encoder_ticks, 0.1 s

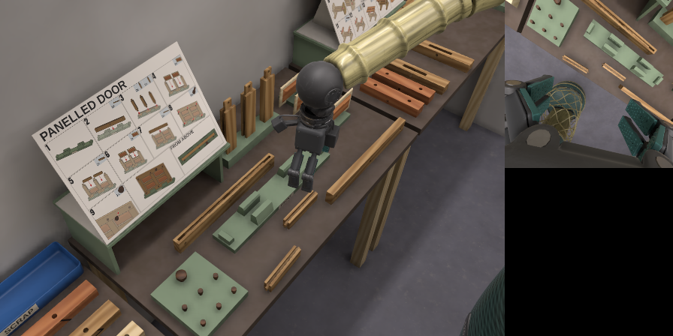R joints 151 38 46 116 -48 -75 53, 599 -162 339, 0 0 -100, 0 -100 0, 112. Torso joints 561. Camera 430 577 1187, 25 -61 -75, -93 -38 0
3771,2485,2568,3370,1497,1190,2656,112,561

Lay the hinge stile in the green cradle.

3772,2487,2567,3370,1497,1189,2655,112,561
